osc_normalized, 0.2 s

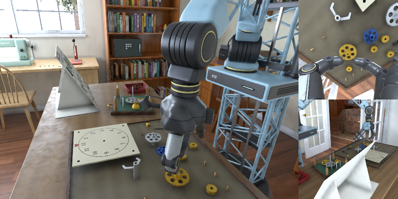R 674 358 80, 0 0 -100, -78 -62 0, 23, tips 0 -24 158, 30 124 157, 0 22 160, -30 124 157. Base. Camera 912 663 396, -42 -83 -38, -89 45 2

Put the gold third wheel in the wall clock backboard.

[-0.006, 0.007, -0.062, 0.000, 0.000, 0.000, 0.70, 0.000, 0.000, 0.000, 0.000, 0.000, 0.000, 0.000, 0.000, 0.000, 0.000, 0.000, 0.000, 0.000, 0.000, 0.000]
